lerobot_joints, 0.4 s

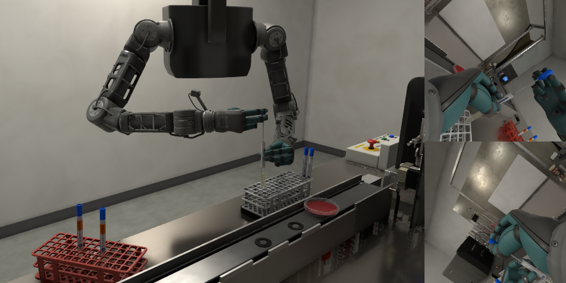R joints 17 34 -38 107 118 -21 9, 494 9 1176, -15 99 3, 99 15 7, 8, tips 16 37 123, 23 60 125, 6 59 124, -10 43 56. L joints -8 20 -27 104 -50 4 153, 498 29 1048, 33 -94 0, -94 -33 -1, 6, tips 13 -34 125, 23 -55 125, 6 -55 125, -10 -43 56. Torso joints 510. Base. Camera 1466 -450 1398, -91 29 -28, 30 95 1
{"right_j1.pos": 16.8, "right_j2.pos": 34.3, "right_j3.pos": -37.9, "right_j4.pos": 107.2, "right_j5.pos": 118.3, "right_j6.pos": -20.6, "right_j7.pos": 9.2, "right_grip.pos": 8, "right_thumb_x.pos": 15.9, "right_thumb_y.pos": 36.6, "right_thumb_z.pos": 122.8, "right_index_x.pos": 22.8, "right_index_y.pos": 59.9, "right_index_z.pos": 124.6, "right_middle_x.pos": 5.7, "right_middle_y.pos": 59.1, "right_middle_z.pos": 124.2, "right_ring_x.pos": -10.3, "right_ring_y.pos": 42.9, "right_ring_z.pos": 55.6, "left_j1.pos": -7.6, "left_j2.pos": 19.6, "left_j3.pos": -26.7, "left_j4.pos": 104.3, "left_j5.pos": -50.1, "left_j6.pos": 4.3, "left_j7.pos": 153.2, "left_grip.pos": 6, "left_thumb_x.pos": 12.9, "left_thumb_y.pos": -34.4, "left_thumb_z.pos": 125.2, "left_index_x.pos": 23.4, "left_index_y.pos": -55.1, "left_index_z.pos": 125.1, "left_middle_x.pos": 6.2, "left_middle_y.pos": -55.4, "left_middle_z.pos": 125.0, "left_ring_x.pos": -9.9, "left_ring_y.pos": -43.3, "left_ring_z.pos": 55.9, "t1.pos": 510.2, "forward.pos": 0.0, "left.pos": 0.0, "turn_left.pos": 0.0}

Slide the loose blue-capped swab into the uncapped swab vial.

{"right_j1.pos": 10.5, "right_j2.pos": 27.3, "right_j3.pos": -33.6, "right_j4.pos": 99.6, "right_j5.pos": 121.8, "right_j6.pos": -27.2, "right_j7.pos": -3.8, "right_grip.pos": 0, "right_thumb_x.pos": 16.2, "right_thumb_y.pos": 43.7, "right_thumb_z.pos": 120.6, "right_index_x.pos": 22.4, "right_index_y.pos": 57.1, "right_index_z.pos": 123.4, "right_middle_x.pos": 5.6, "right_middle_y.pos": 54.7, "right_middle_z.pos": 122.5, "right_ring_x.pos": -10.2, "right_ring_y.pos": 42.6, "right_ring_z.pos": 55.9, "left_j1.pos": -7.5, "left_j2.pos": 19.6, "left_j3.pos": -26.7, "left_j4.pos": 104.3, "left_j5.pos": -50.1, "left_j6.pos": 4.3, "left_j7.pos": 153.2, "left_grip.pos": 0, "left_thumb_x.pos": 14.7, "left_thumb_y.pos": -49.9, "left_thumb_z.pos": 120.4, "left_index_x.pos": 22.3, "left_index_y.pos": -49.4, "left_index_z.pos": 122.9, "left_middle_x.pos": 5.6, "left_middle_y.pos": -47.8, "left_middle_z.pos": 121.1, "left_ring_x.pos": -9.9, "left_ring_y.pos": -42.9, "left_ring_z.pos": 55.9, "t1.pos": 510.1, "forward.pos": -0.1, "left.pos": 0.0, "turn_left.pos": 0.0}
